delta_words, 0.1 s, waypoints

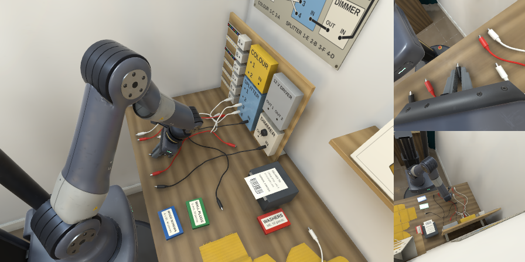R -138 703 492, -57 82 -1, -1 0 100, 12. Base. Camera 719, 2 76 65, 100 -2 0

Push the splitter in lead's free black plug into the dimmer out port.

R up 1 tipaway 0 close 12 B500500500
